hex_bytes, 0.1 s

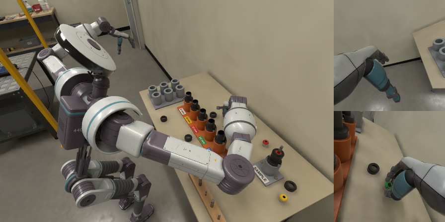R 318 887 857, 0 100 0, 15 0 99, 25, tips 21 33 153, 34 78 155, 9 79 154. L -395 586 1423, 0 100 0, -75 0 -66, 119, tips 22 14 152, 30 -130 154, 6 -130 154. Camera 916, -7 68 73, 99 10 0

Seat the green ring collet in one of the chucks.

800801800800800800EC88017F37FE8008008008008008007FF801800800800800000800800800800800800800800800
